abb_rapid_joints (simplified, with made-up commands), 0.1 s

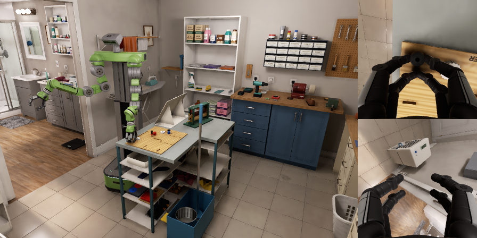R joints 38 -17 85 49 25 -86 25, 547 -555 264, 56 -43 -71, 56 -43 71, 53, tips 19 -34 146, 18 35 146, -18 35 146, -18 -34 146. L joints 18 5 28 73 130 134 106, 499 330 25, 0 0 -100, -99 12 0, 22, tips 19 19 146, 18 -19 146, -18 -5 146, -18 5 146. Torso joints 754. Base. Camera 2126 1155 896, -91 -24 -35, -25 97 1
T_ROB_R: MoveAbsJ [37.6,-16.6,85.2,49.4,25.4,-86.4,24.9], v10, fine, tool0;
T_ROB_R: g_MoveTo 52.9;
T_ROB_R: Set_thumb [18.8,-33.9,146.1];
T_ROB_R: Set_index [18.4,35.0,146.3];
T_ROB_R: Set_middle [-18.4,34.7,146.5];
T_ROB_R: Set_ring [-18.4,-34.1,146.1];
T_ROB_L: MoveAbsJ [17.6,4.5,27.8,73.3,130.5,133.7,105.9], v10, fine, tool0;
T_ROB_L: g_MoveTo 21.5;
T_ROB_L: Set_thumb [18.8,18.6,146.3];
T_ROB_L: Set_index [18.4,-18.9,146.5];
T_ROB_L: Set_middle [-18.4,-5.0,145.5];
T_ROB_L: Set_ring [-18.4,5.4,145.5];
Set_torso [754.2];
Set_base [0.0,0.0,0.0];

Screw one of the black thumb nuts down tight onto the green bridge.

T_ROB_R: g_MoveTo 53.4;
T_ROB_R: Set_thumb [18.8,-34.1,146.2];
T_ROB_R: Set_index [18.4,34.9,146.3];
T_ROB_R: Set_middle [-18.4,34.6,146.5];
T_ROB_R: Set_ring [-18.4,-34.4,146.1];
T_ROB_L: MoveAbsJ [17.6,4.4,28.2,73.4,130.1,134.3,105.5], v20, fine, tool0;
T_ROB_L: g_MoveTo 6.4;
T_ROB_L: Set_thumb [18.8,1.9,139.5];
T_ROB_L: Set_index [18.4,3.1,136.7];
T_ROB_L: Set_middle [-18.4,15.8,133.7];
T_ROB_L: Set_ring [-18.4,-15.4,133.7];
Set_base [0.2,0.0,0.0];
